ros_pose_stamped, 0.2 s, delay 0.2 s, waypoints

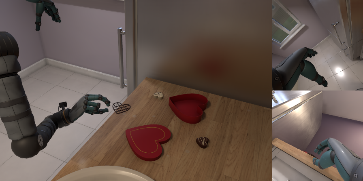R 319 -337 915, 52 -82 -24, 13 -20 97, 19, tips 16 30 124, 23 63 125, 6 64 124, -10 40 65, -21 39 59. L 426 -5 1162, 0 0 -100, -100 0 0, 96, tips 15 12 123, 21 -106 124, 4 -106 125, -13 -107 122, -28 -104 102. Camera -289 -777 1492, 74 38 -56, 45 -89 0
right_pose: {position: {x: 0.3192, y: -0.3367, z: 0.9149}, orientation: {x: 0.757, y: 0.218, z: 0.170, w: 0.592}}
right_gripper: {position: 0.0189}
right_thumb: {thumb_x: 0.0155, thumb_y: 0.0296, thumb_z: 0.1236}
right_index: {index_x: 0.0233, index_y: 0.0630, index_z: 0.1249}
right_middle: {middle_x: 0.0060, middle_y: 0.0639, middle_z: 0.1245}
right_ring: {ring_x: -0.0097, ring_y: 0.0401, ring_z: 0.0653}
right_little: {little_x: -0.0213, little_y: 0.0391, little_z: 0.0587}
left_pose: {position: {x: 0.4264, y: -0.0055, z: 1.1617}, orientation: {x: -0.707, y: 0.707, z: 0.002, w: 0.000}}
left_gripper: {position: 0.0960}
left_thumb: {thumb_x: 0.0150, thumb_y: 0.0120, thumb_z: 0.1231}
left_index: {index_x: 0.0211, index_y: -0.1056, index_z: 0.1242}
left_middle: {middle_x: 0.0040, middle_y: -0.1062, middle_z: 0.1253}
left_ring: {ring_x: -0.0126, ring_y: -0.1069, ring_z: 0.1215}
left_little: {little_x: -0.0282, little_y: -0.1044, little_z: 0.1022}

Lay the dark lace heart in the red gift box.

right_pose: {position: {x: 0.3212, y: -0.3396, z: 0.9146}, orientation: {x: 0.759, y: 0.219, z: 0.168, w: 0.589}}
right_gripper: {position: 0.0209}
right_thumb: {thumb_x: 0.0152, thumb_y: 0.0276, thumb_z: 0.1244}
right_index: {index_x: 0.0237, index_y: 0.0651, index_z: 0.1252}
right_middle: {middle_x: 0.0060, middle_y: 0.0653, middle_z: 0.1248}
right_ring: {ring_x: -0.0098, ring_y: 0.0407, ring_z: 0.0662}
right_little: {little_x: -0.0210, little_y: 0.0391, little_z: 0.0589}
left_pose: {position: {x: 0.4263, y: -0.0058, z: 1.1619}, orientation: {x: -0.707, y: 0.707, z: 0.001, w: 0.000}}
